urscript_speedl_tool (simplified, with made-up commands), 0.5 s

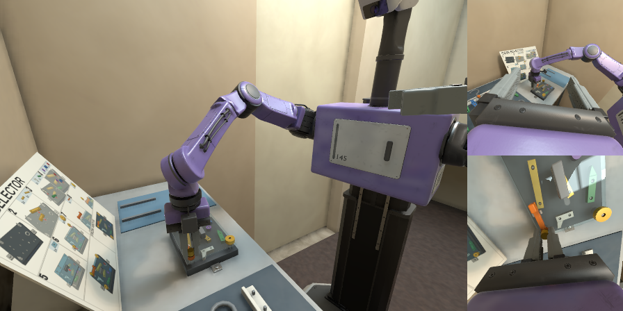R -111 373 432, -1 100 -1, 95 1 31, 15. L 235 26 311, -89 9 45, 45 3 89, 94. Base. Camera 429, -1 31 95, 100 2 0

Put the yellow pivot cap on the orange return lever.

right: speedl(in_tool([0.000, 0.001, 0.003, 0.00, 0.00, 0.00]), a=5)
right: rq_move(255)
left: speedl(in_tool([0.000, 0.000, 0.000, 0.00, 0.00, 0.00]), a=5)
left: rq_move(0)
set_base([0.000, 0.000, 0.000])
